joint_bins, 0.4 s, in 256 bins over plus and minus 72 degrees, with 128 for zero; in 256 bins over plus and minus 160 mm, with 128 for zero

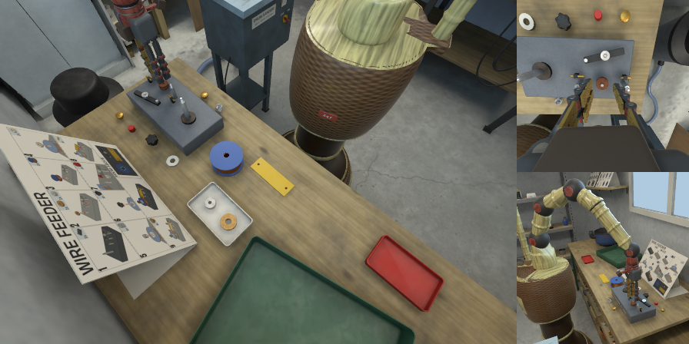R joints 61 26 35 81 0 37 -47, 327 -532 892, 1 -1 -100, -25 -97 1, 43. Torso joints 268. Camera 748 3 1438, -40 -17 -90, -43 90 2

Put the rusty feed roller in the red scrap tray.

128 128 128 128 129 128 130 83 128
